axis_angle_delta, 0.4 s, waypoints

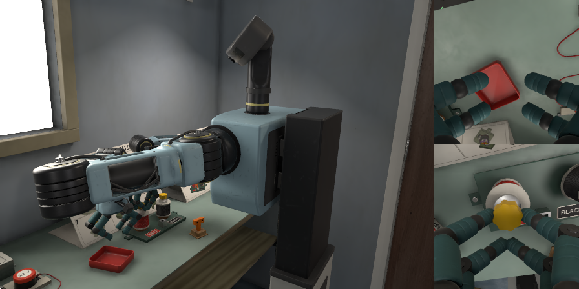R 470 8 105, 0 0 -100, -19 -98 0, 24, tips 19 -19 130, 19 21 131, -19 6 126, -19 -5 126. L 351 242 132, 0 0 -100, 23 97 0, 32, tips 19 24 109, 19 -24 109, -19 -24 110, -19 24 109. Base. Camera -341 834 622, 51 -82 -24, -85 -53 3

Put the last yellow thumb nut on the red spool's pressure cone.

right position: 1.4 1.6 -0.2; rotation: 0.00 0.00 -1.00 67.0; gripper: 1.0; thumb: 0.0 1.4 -0.5; index: 0.0 -2.6 -1.1; middle: 0.0 -0.8 -0.4; ring: 0.0 0.7 -0.4
left position: 0.0 0.0 0.0; rotation: 0.98 -0.19 0.06 0.1; gripper: 3.2; thumb: 0.0 0.0 0.0; index: 0.0 -0.1 -0.1; middle: 0.0 0.0 0.0; ring: 0.0 0.0 0.0
base: 0.0 0.0 0.0
